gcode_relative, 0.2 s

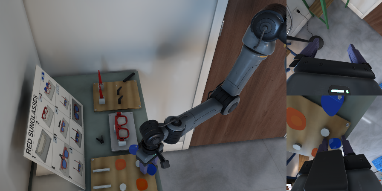R 454 -405 840, 0 0 -100, -99 16 0, 47. L 475 46 945, -10 -51 -85, -97 25 -3, 94. Base. Camera 951 -109 1811, -58 -40 -71, -60 80 4

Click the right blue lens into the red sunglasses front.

T1 G91 G1 X0.0 Y0.0 Z0.0 A0.0 B0.0 C0.0 S43.2
